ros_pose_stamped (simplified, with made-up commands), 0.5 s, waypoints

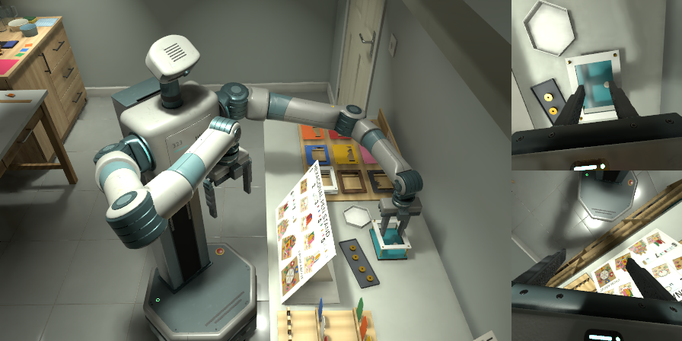R 359 -45 336, 0 0 -100, 0 100 0, 128. L 693 408 72, -4 4 -100, 70 72 0, 51. Base. Camera 1036 -586 1227, -54 52 -67, 71 71 -3
right_pose: {position: {x: 0.3592, y: -0.0447, z: 0.3364}, orientation: {x: 0.000, y: -1.000, z: 0.001, w: 0.001}}
right_gripper: {position: 0.1280}
left_pose: {position: {x: 0.6932, y: 0.4084, z: 0.0716}, orientation: {x: -0.376, y: -0.926, z: -0.013, w: 0.025}}
left_gripper: {position: 0.0511}
base: {forward: 0.0000, left: 0.0000, turn_left: 0.000}

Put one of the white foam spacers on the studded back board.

right_pose: {position: {x: 0.3592, y: -0.0446, z: 0.3365}, orientation: {x: 0.000, y: -1.000, z: 0.000, w: 0.001}}
left_pose: {position: {x: 0.6943, y: 0.4081, z: 0.0683}, orientation: {x: -0.376, y: -0.925, z: -0.023, w: 0.054}}
left_gripper: {position: 0.0536}
